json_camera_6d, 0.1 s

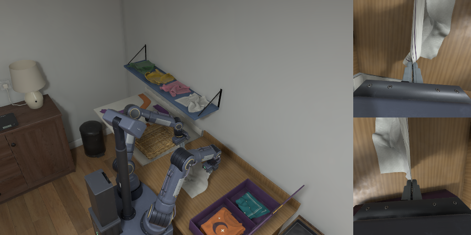R 215 343 1657, 1 65 76, 79 -48 39, 2. L 43 216 1835, 17 79 59, -79 47 -40, 2. Base. Camera 1445, 4 -80 -60
{"right": {"position": [0.215, 0.343, 1.657], "rotation": [-0.618, -0.591, 0.519, 0.786, -0.475, 0.395], "gripper": 0.002}, "left": {"position": [0.043, 0.216, 1.835], "rotation": [0.590, 0.394, -0.704, -0.788, 0.470, -0.397], "gripper": 0.002}, "base": [0.000, 0.000, 0.000]}

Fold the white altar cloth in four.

{"right": {"position": [0.223, 0.339, 1.661], "rotation": [-0.619, -0.591, 0.518, 0.785, -0.476, 0.395], "gripper": 0.001}, "left": {"position": [0.048, 0.215, 1.839], "rotation": [0.590, 0.395, -0.705, -0.789, 0.470, -0.396], "gripper": 0.002}, "base": [0.000, 0.000, 0.000]}
